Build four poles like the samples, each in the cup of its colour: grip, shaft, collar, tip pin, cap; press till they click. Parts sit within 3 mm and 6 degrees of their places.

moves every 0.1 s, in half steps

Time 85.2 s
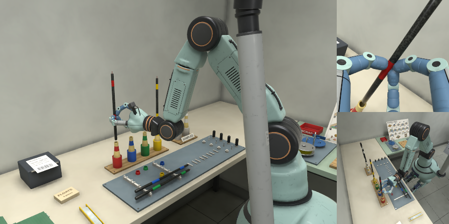C519 R452596510411499546546499589006t500483633i507505633m493505632e534515471

R500518500
R500512500
R500508500
R500508500
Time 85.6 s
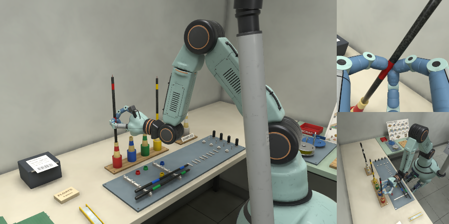C519 R452599510411499546546499589006t500483633i507505633m493505632e532517472

hold
hold
hold
R500508500t500507496i493495494m507495494
R500518500t500509495i490493492m510493492
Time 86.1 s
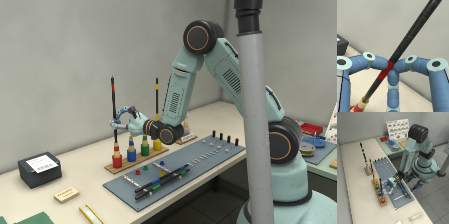C519 R452600510411499546546499589006t500483633i507505633m493505632e531518472

R500524500t500510494i490493491
R500528500
R500530500
R500526500
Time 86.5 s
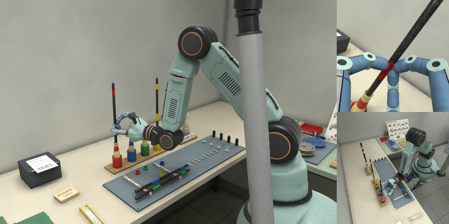C519 R452606510411499546546499589006t500484633i507505632m493505632e527522475

R500520500
R500516500
hold
R500506500500500500500
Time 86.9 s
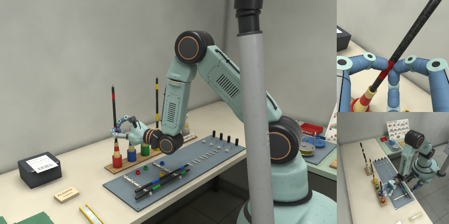C519 R452609510411498546546499589005t500484633i506505632m495505632e525525476

hold
hold
R502502501t500508495i492494493m507494493
Rt500501497i501499497m498499497
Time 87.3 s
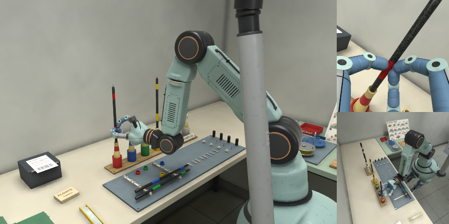C519 R452609510411498546546499589005t500484633i506505632m494505632e525525476

R503502499t500494499i511505500m488505500
R504502498t500492500i515507501m485507501
R512500493t500492501i514507502m485507502
R523500487t500496501i508504501m492505501
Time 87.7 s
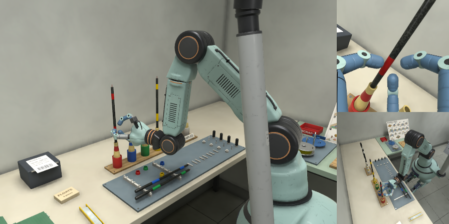C519 R454609509411498546546499589030t500476632i519511632m480511632e525525476

R537500482m497502500
R545498477
R545498477
R538500480
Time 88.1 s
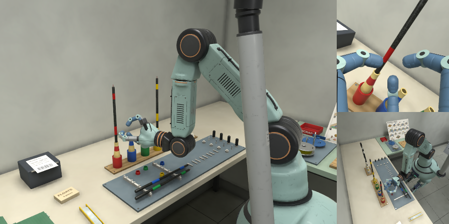C519 R462609505411498546546499589033t500475633i521512632m479512632e526523475

R521502487
hold
R500500500
hold
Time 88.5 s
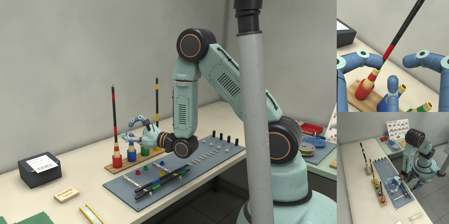C519 R465609503411498546546499589033t500475633i521512632m479512632e526523475

hold
hold
Rt500497504i503502504m497502504
Rt500483511i516509512m484509512
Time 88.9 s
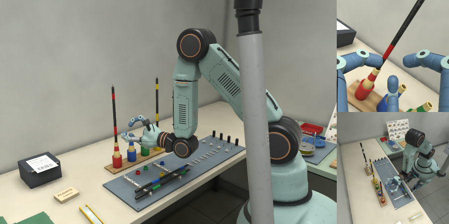C519 R465609503411498546546499589036t500474635i523513634m478513634e526523475

Rt500461516i534520516m466520516
Rt500450510i540523511m460523511
Ri535520503m465520503
Rt500477498i521512498m478512498
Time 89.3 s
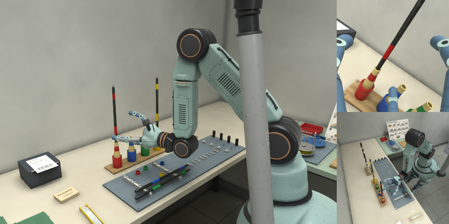C519 R465609503411498546546499589126t500427648i561535649m439535649e526523475

hold
Rt500496499m496502499
hold
hold
hold
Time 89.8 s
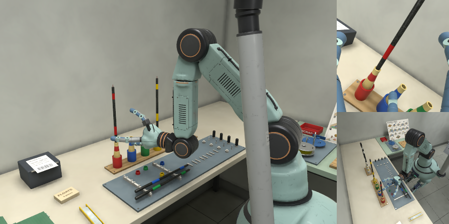C519 R465609503411498546546499589142t500418647i570540647m429541647e526523475

hold
R499504497507498493500t500507500i494497500m506497500
R499508494515496481500t500513500i490494500m511494500
R500510493523494470500i490494500
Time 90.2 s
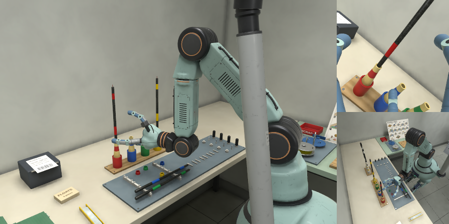C519 R464610503411502545545491589135t500424647i565538647m434538647e527522475

R498510492531490461500t500509499i491495499m509495499
R498512492539486454500t500506500i491495500m509495500
R498514492544484450500t500505500i490494500m510494500
R502514489545480448500t500505500i490494500m510494500
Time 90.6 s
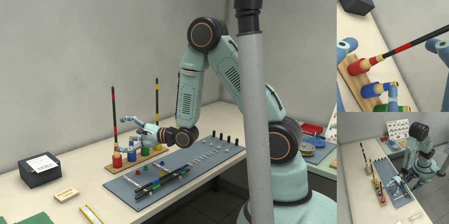C519 R464613501410519540527454584110t500434647i554531647m446531647e534515472

R505514486545478448500t500507500i490494500m510494500
R508512488547476449500t500508500i490494500m510494500
R511512488545472451500t500508500i490494500m510494500
R512512486545468451500t500508500i490494500m510494500
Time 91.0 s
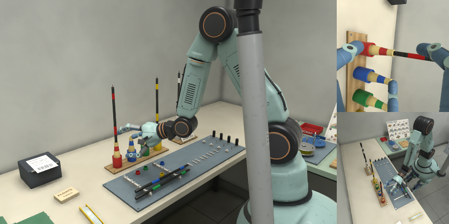C519 R466617497416543533484422560084t500444647i541523647m459524647e542508467

R513512485543468452500t500509500i490494500m510494500
R515512486542466453500t500509500i489494500m511494500
R515510486540462455500t500511500i489494500m511494500
R516510487538460455500t500512500i495497500m505497500
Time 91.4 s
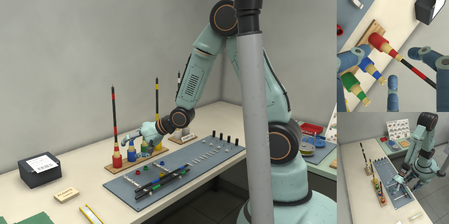C519 R470620494426561528444421525058t500456647i529516647m471517647e549503463

R517512485536458454500t500512500i495497500m505497500
R517512485535456456500t500512500m503498500
R518510484532452457500t500503499i494497498m506497498
R518510484531450458500t500512496i482490492m518489492
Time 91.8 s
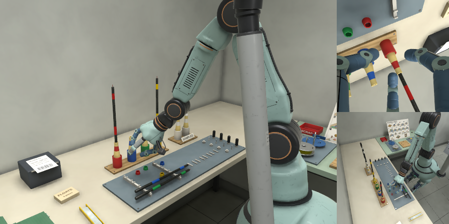C519 R474623491441577522420443482043t500467646i524514646m476514646e553501460

R518510484528446459500t500503500i496498499m504498499
R518510484524444461500t500512497i488493495m512493495
R519510486523442463500t500498502i510506504m491506504
R519508486519442465500m492505503
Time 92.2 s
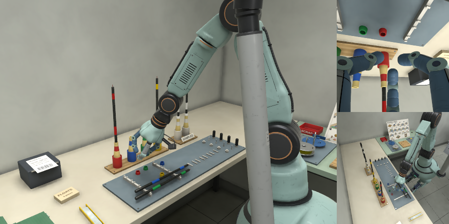C519 R478625487455588516422470445023t500476644i515509643m485509643e555500459

R520508485514438466500t500495502i510506504
R518508484510436468500
R518508484509434470500
R518508484506434473500
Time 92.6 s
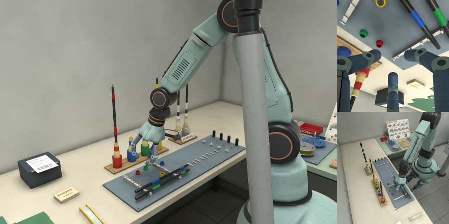C519 R483627484472596507452492412041t500471646i525514647m476514646e553500459

R520508485504432473500
R519508486500432476500
R519508486497432476500
R519508486493432478500
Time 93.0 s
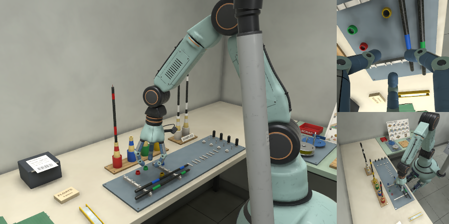C519 R489629479492600495507496400041t500471646i525514647m475514646e549502461

R520508485489432480500
R519510486486432481500
R519512486485434483500
R516514487485442487500
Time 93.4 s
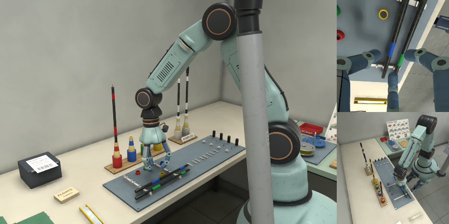C519 R493631476510598485553482417041t500471646i525514647m475514646e543506463

R513516492485454490500
R509524494490470493500
R505528496493484495500
R501518498497492498500
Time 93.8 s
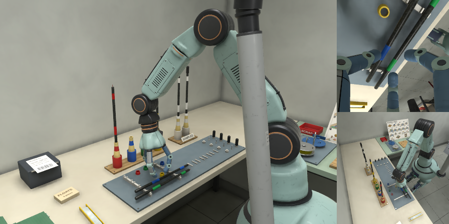C519 R495636475518596481567474431041t500471646i525514647m475514646e538510465

R500508500
hold
hold
R500510500502502501500t500504500i496497500m504498500
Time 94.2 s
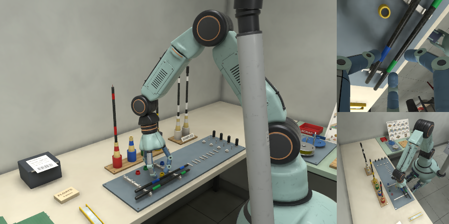C519 R495637475518597481568474431041t500471646i525514647m475514646e537510466

R500524500
R500530500t500504500i496497500m504497500
R500530500t500504500i495497500m504497500
R500524500t500504500m504497500
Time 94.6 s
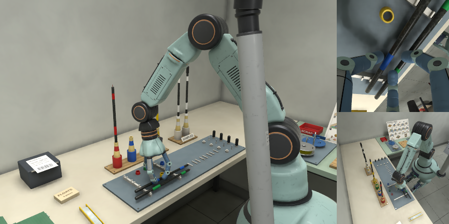C519 R495643475518597482567474431030t500476646i520511647m480511647e534513467

R500518500t500504500
R500510500t500503499i496498498m504498498
Rt500509496i488493494m512493494
Rt500503499i495498498m504498498
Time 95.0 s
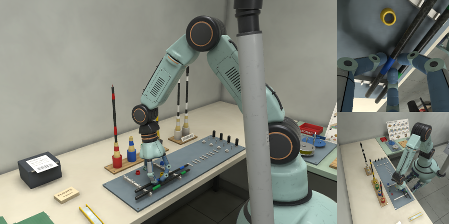C519 R495645475518597482567474431014t500483644i512507644m488507644e533514468

Rt500506498i491495496m508495497
Rt500505499m505497498
Rt500505498
Rt500505498i495497498m505497498
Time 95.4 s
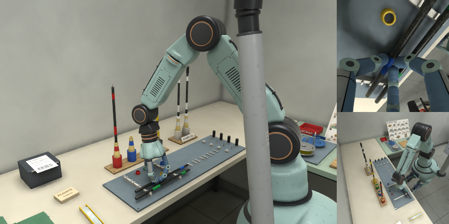C519 R495645475518597482567474431008t500484645i508506643m491506643e533514468

Rt500505498
hold
Rt500506498
hold
R501498498
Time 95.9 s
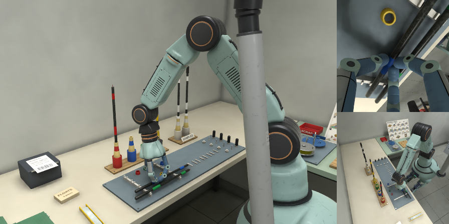C519 R495645475518597482567474431007t500484645i507506643m492506643e533514468

R501480498i497496498m504497498
R500462500502500501500i496496498
R494452513514494505500
R486452527529486508500
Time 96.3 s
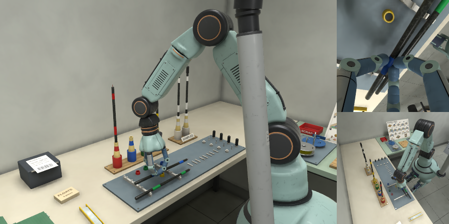C519 R494637477516598489570481431006t500484645i507505643m493506643e537510465

R479450539542478509500
R475446548551470511500
R471446553554464513500
R470448555555460511500t500506498m503496498
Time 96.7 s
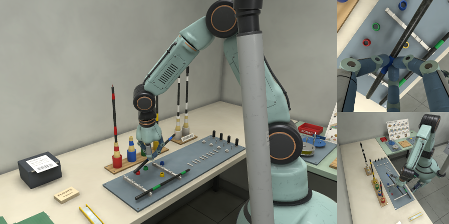C519 R490626487508597524583507444005t500485645i507505643m493506643e544504458

R468448553558460508500
R468448551557460505500
R468446551558458503500i496496498m504496498
R469446552559460502500
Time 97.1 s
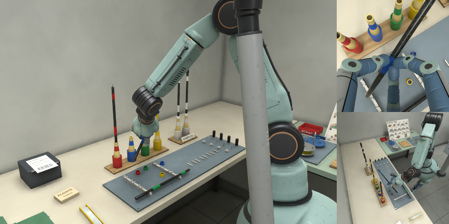C519 R481613501488575565595528485005t500486645i506506644m493506643e548502455

R467444552562460498500
R466446550563460497500t500503499i500498499m500498500
R468446546564462498500
R470446545565466496500
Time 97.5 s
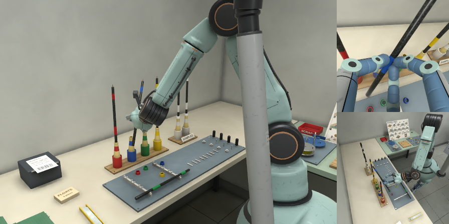C519 R474599512468540586594523524006t500486645i507506644m493506644e545503455

R472452541564468495500
R474458538559472495500
R478470529550478498500
R486484520537486499500
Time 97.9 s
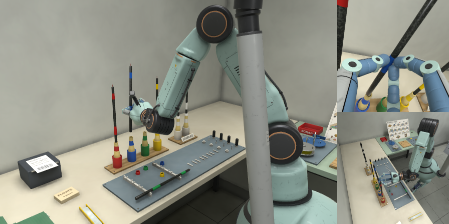C519 R468591519453510588588508546006t500486645i507506644m493506644e538508459

R492502512526492498500
R497514505513496499500
R501512503
R501506503
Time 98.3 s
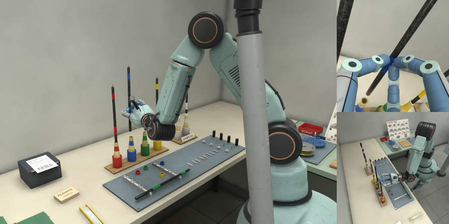C519 R467592520450500587587501550006t500486645i507506644m493506644e533512462

hold
R500500500
R501502498
R501510498501500498500
R501520498
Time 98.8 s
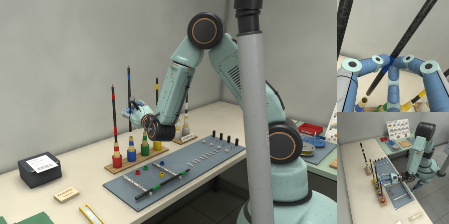C519 R467593520450500587587501550006t500486645i507506644m493506644e532513462

R501524498
R501524498
R500518500
R500512500
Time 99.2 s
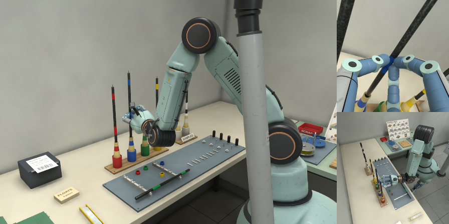C519 R467598520450500587587500550006t500486645i507506644m493506644e528516463

R500508500
R500508500
hold
hold
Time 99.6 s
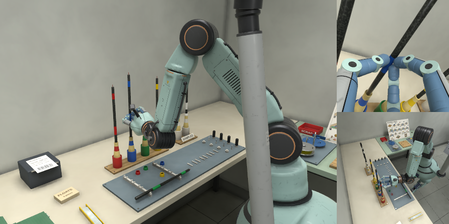C519 R467599520450500587587500550006t500486645i507506644m493506644e527517464

hold
R500508500i499497500m501498499
R500518500
R500524500
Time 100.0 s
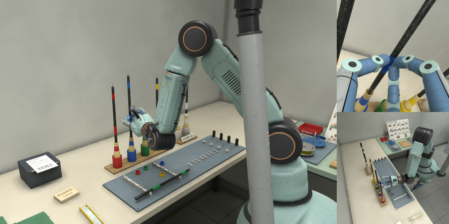C519 R468601520450500587587500550006t500486645i507506644m493506644e526518464

R500528500
R500530500
R500526500
R500520500
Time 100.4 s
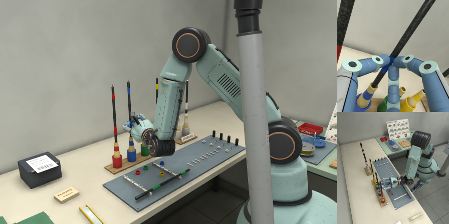C519 R467607520450500587587500550006t500486645i507506644m492506644e521523465

R500516500499500497500
R500508500
hold
R500502500500500500500
hold
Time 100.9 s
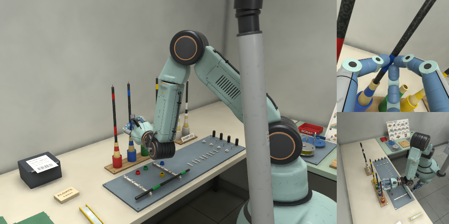C519 R467609520450500587587500550006t500486645i508505645m493506644e520524466

hold
Rt500499500i503500500m496500501
R501500498t500490501i512506501m487506502
R502500497t500484502i518509502m482509503
R503498495t500486501i516509502m484509502
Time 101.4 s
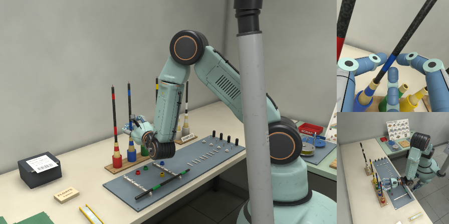C519 R468609520450500587587500550024t500478646i516509646m484510645e520524466

R512498482i510506501
R522500464
R528506451484506501500t500499500
R530514445464512502500
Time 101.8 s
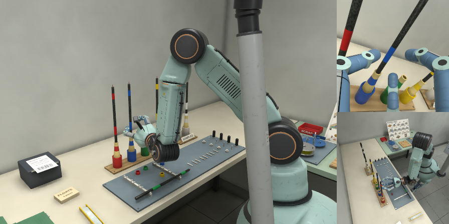C519 R472609513451504587587502549044t500470647i526515647m474515647e521522462

R534520443447520503500
R536524444437526503500
R533526445433530505500
R530526445432532504500
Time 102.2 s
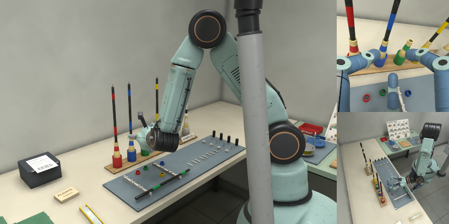C519 R480615501466540585594523527045t500470647i526515647m474515647e533510453

R529526443432534504500
R529524443432536504500
R529524443435540504500
R528524444437540503500
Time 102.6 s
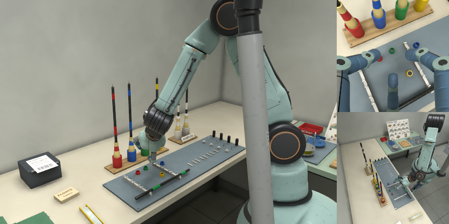C519 R487622487484576563594531487045t500470647i526515647m474516647e546502452

R527524443438540502500
R524522446441540501500
R523522448445540499500
R523522453451538498500
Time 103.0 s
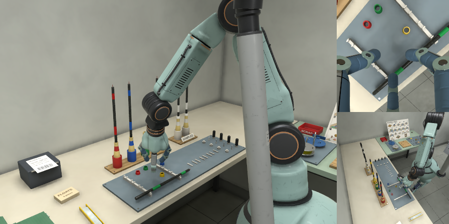C519 R492627475495594532586521453045t500470647i526515647m474516647e550500454

R521524459456532497500
R515526467463526497500
R510532478475518498500
R506534487487510498500
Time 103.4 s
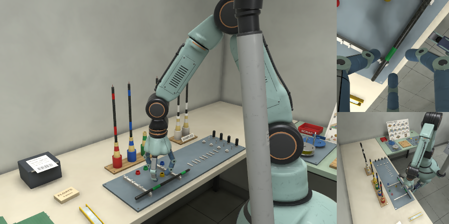C519 R496634466500600503572502431045t500470647i526515647m474516647e548502456

R503522495494504498500
hold
hold
hold
